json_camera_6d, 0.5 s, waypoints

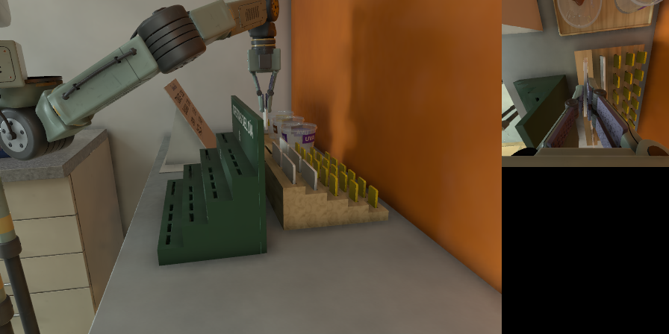R 39 -167 1007, 4 95 30, 100 -5 3, 4. Base. Camera 359, -4 -95 -30
{"arm": {"position": [0.039, -0.167, 1.007], "rotation": [-0.040, -0.299, 0.953, 0.998, -0.050, 0.026], "gripper": 0.004}, "base": [0.000, 0.000, 0.000]}

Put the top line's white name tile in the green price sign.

{"arm": {"position": [-0.010, -0.223, 1.024], "rotation": [0.542, -0.272, 0.795, 0.839, 0.127, -0.528], "gripper": 0.000}, "base": [0.000, 0.000, 0.000]}
